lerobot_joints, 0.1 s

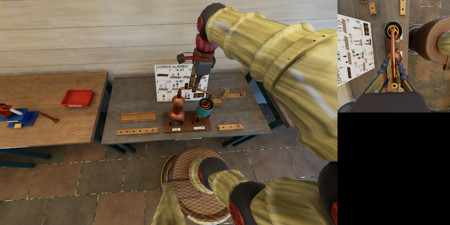R joints -6 -20 20 105 0 75 95, 406 40 423, 1 0 -100, -100 -2 -1, 10. Torso joints 120. Base. Camera 38 187 872, 47 -3 -88, -6 -100 0
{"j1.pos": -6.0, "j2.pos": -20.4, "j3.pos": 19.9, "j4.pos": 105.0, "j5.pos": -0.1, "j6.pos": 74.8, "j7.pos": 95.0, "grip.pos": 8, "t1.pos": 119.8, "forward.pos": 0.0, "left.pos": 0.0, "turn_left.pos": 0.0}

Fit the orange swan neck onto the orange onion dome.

{"j1.pos": -6.0, "j2.pos": -20.4, "j3.pos": 20.2, "j4.pos": 105.3, "j5.pos": -0.1, "j6.pos": 74.3, "j7.pos": 94.8, "grip.pos": 0, "t1.pos": 119.9, "forward.pos": 0.0, "left.pos": 0.0, "turn_left.pos": 0.0}
